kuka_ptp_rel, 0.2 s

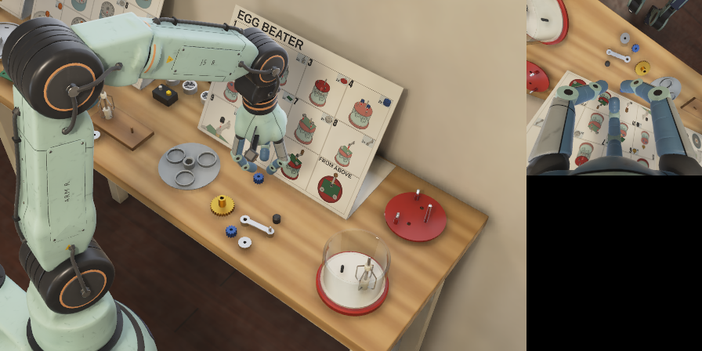R joints 14 -3 114 1 60 -104, 354 -92 191, 0 -3 -100, 1 100 -3, 22, tips 0 -19 146, 16 10 146, -16 10 146. Torso joints 249. Base. Camera -312 -646 1170, 50 41 -76, 64 -77 0

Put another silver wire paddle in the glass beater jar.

PTP_REL {A1 -7.71, A2 -1.28, A3 0.76, A4 -1.44, A5 0.43, A6 8.34}
GRIP(21.8)
